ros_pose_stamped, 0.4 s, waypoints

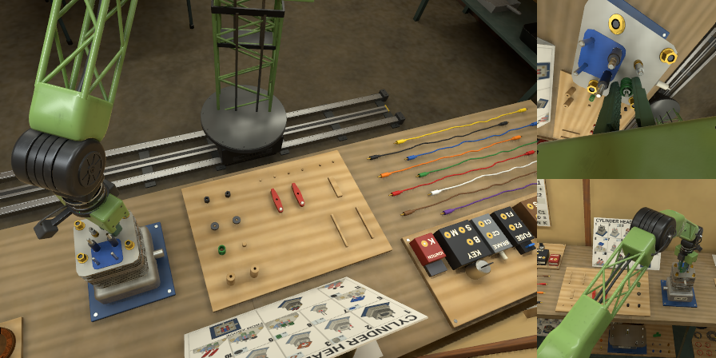R 1050 -290 195, 0 0 -100, -51 -86 0, 19. Base. Camera 1339 -40 864, -53 9 -85, 4 100 9
pose: {position: {x: 1.0495, y: -0.2898, z: 0.1952}, orientation: {x: 0.965, y: -0.262, z: 0.000, w: 0.000}}
gripper: {position: 0.0189}
base: {forward: 0.0000, left: 0.0000, turn_left: 0.000}

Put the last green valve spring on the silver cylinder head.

pose: {position: {x: 1.0495, y: -0.2898, z: 0.1996}, orientation: {x: 0.966, y: -0.257, z: 0.000, w: -0.001}}
gripper: {position: 0.0325}
base: {forward: 0.0001, left: -0.0005, turn_left: 0.000}
